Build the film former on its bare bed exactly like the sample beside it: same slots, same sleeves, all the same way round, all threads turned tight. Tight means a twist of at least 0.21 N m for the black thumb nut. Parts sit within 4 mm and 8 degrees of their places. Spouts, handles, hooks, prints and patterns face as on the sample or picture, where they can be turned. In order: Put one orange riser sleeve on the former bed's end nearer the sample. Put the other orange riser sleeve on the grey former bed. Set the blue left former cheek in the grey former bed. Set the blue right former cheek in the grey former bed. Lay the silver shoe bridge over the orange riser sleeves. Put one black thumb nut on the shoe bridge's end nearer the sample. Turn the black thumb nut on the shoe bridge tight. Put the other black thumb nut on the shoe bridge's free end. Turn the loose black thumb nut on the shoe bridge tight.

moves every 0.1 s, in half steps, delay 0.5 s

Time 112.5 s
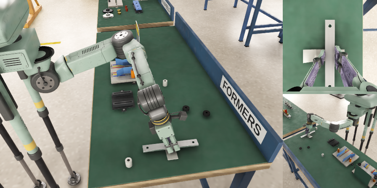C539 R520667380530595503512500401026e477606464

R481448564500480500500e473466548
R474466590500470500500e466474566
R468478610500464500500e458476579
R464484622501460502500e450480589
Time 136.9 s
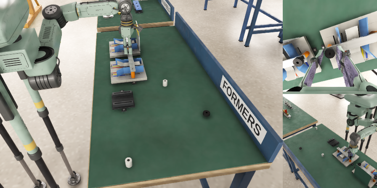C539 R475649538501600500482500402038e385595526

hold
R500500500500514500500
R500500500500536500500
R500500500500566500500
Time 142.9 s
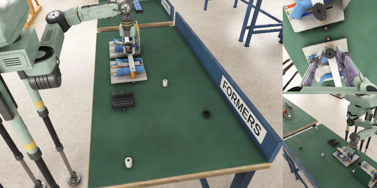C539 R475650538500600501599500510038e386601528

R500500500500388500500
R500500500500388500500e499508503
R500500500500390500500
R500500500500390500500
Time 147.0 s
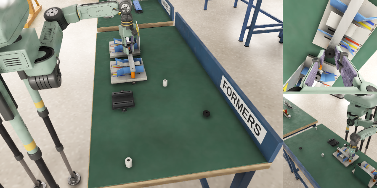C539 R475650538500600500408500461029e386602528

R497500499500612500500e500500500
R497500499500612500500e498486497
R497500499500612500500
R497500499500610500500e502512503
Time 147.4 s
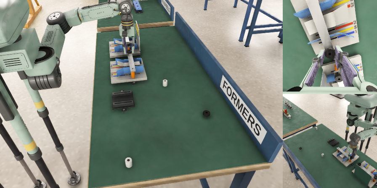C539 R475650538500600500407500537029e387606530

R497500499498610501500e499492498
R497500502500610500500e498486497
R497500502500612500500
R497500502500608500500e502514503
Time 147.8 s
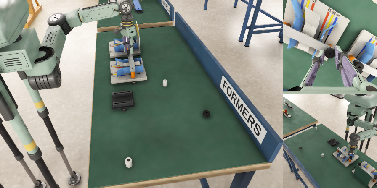C539 R475650538500600500460500592029e387607530

R497500502501610502500e496492498
R498500501501610502500e498486497
R497500502501612502500e500500500
R498500504500612500500e502512503
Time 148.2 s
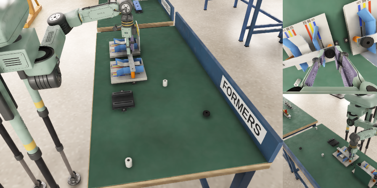C539 R475650538500600500536500593029e387607530

R499500503500608500500e496492498
R499500503500610500500e498486497
R499500503502610499500
R499500503502612499500e500518504
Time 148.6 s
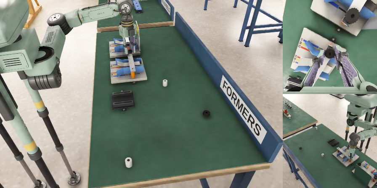C539 R475650538500600500591500541029e387607530

R499500503500610500500
R499500503500608500500e502516503
R501500502500594500500
R501500502500570500500
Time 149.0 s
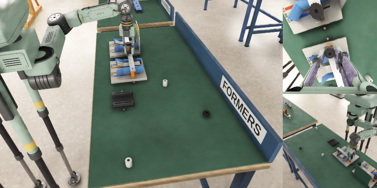C539 R475650538500600500594500466029e387607530

R501500502502538499500
hold
R501500502500502500500
R501500502500500500500
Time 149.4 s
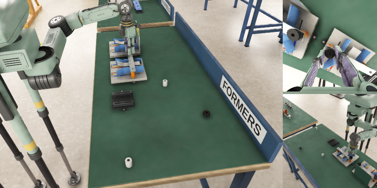C539 R475650538500600500544500410029e387611531

hold
R500500500500500500510
R500500500500498500508
hold
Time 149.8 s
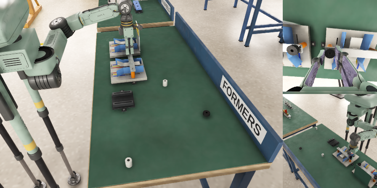C539 R475650538500600500521500402029e388612531

hold
R500500500500496500500
R500500500500476500500e496490498
R500500500500452500500
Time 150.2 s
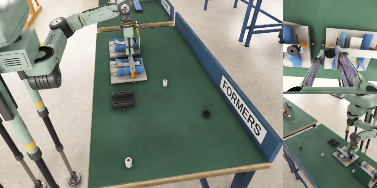C539 R475650538500600500521500402036e388612531

R500500500502422499500e495482496
R500500500502404499500
R500500500500390500500e497476495
R500500500500388500500
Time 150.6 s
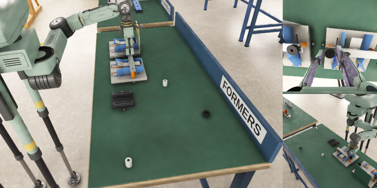C539 R475650538500600500527500404037e388612531

R501500502500388500500e498474494
R500500500500390500500
R500500500500390500500e496476493
R500500500500390500500
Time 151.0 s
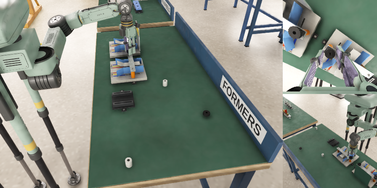C539 R475650538500600501572500430037e387609530

R500500500500388500500e497474492
R500500500500390500500
R499500498500388500500e498470489
R500500500500390500500
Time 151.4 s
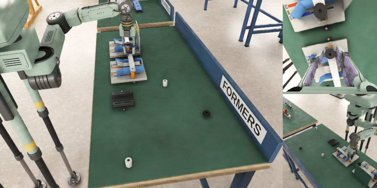C539 R475650538500600501599500511037e387604529

R500498500500390500500
R500498500500390500500e500500500
R500500500500390500500
R500502500500392500500e498502501
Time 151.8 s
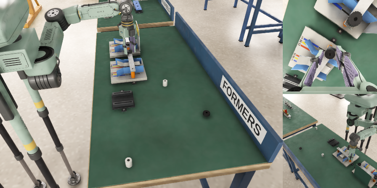C539 R475650538499600500563500578037e386599527

R500500500502390499500e498502501
R500500500500390500500
R500500500500388500500e498504501
R500500500500388500500
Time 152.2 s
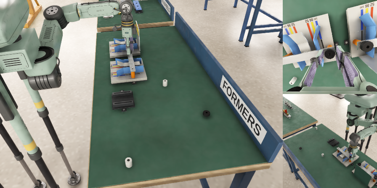C539 R475650538499600500490500599037e386597527

R500500500500390500500
R500500500500390500500e497506502
R500500500500390500500
R500502500500388500500e499508503
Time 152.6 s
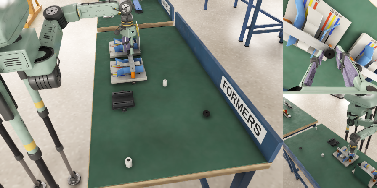C539 R475650538499600499429500571037e386597527

R500498500500390500500e498502501
R500500500500388500500
R500500500500390500500
R500500500500394500500e497470488
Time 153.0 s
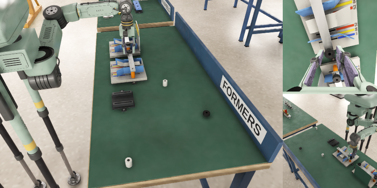C539 R475650538500600499400500491037e386597527

R500500500500408500500e498486494
R498498501500430500500e498504501
R500500500500462500500
hold
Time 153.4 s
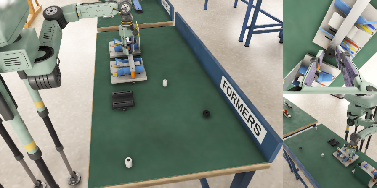C539 R475650538500600500428500431037e385597527

R500500500500498500500
hold
R500500500500500500486
hold
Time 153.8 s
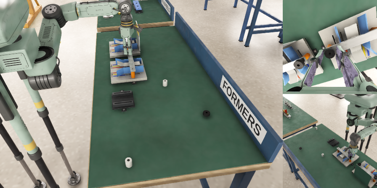C539 R475650538501600500480500402037e385595526

hold
hold
hold
hold
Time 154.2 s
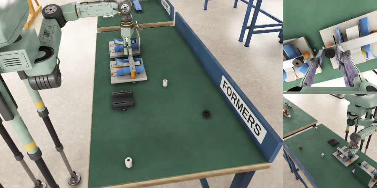C539 R475650538501600500481500402037e385595526

R500500500500504500500
R500500500500524500500
R500500500500548500500
R500500500500576500500
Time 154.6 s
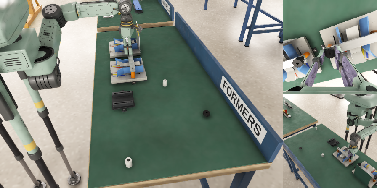C539 R475650538501600500481500402029e385595526

R500500500500598500500e502528511
R500500500500608500500
R499500498500610500500e503526508
R499502498500610500500
R499502498500610500500e504522507
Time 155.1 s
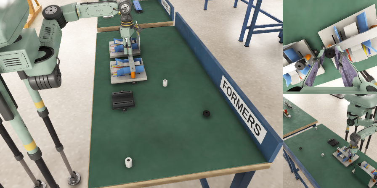C539 R475650538501600500459500409029e385598527

R499502498500612500500
R497502499500612500500e503520505
R497502499500612500500e504510502
R497502499500612500500e499494498
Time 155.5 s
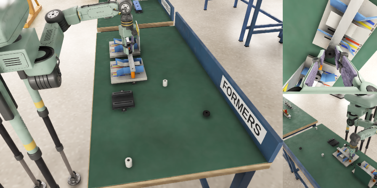C539 R475650538500600500408500461029e386604529

R497502499500612500500e499494498
R497502499500612500500
R497502499500612500500e502512503
R496502500500610500500e496490498
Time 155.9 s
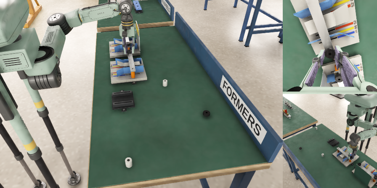C539 R475650538500600500407500537029e387607530

R497502502500612500500e496488498
R497502502501610502500
R497502502501610502500e500500500
R497502502501610502500e498488497
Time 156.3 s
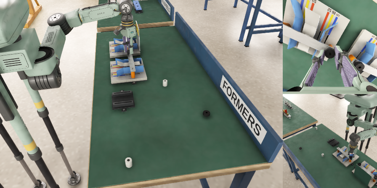C539 R475650538500600500460500592029e387608530

R497502502500612500500e499494498
R498502504500610500500
R499502503501612502500e502514503
R499502503501610502500e498486497
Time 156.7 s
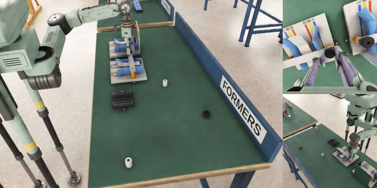C539 R475650538500600500527500596029e387607530

R499502503500610500500
R499502503500610500500e498506501
R499502503500612500500e498506501
R499502503502612499500e496490498
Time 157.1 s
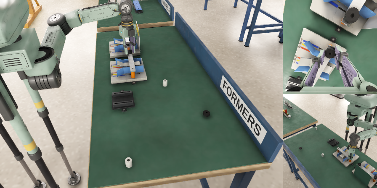C539 R475650538500600500592500540029e387608530

R499502503502610499500e497496499
R501502502500608500500e498506501
R501502502500592500500
R501502502500568500500
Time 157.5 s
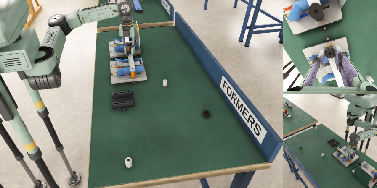C539 R475650538500600500593500464029e387608530

R500502500500540500500
hold
hold
hold
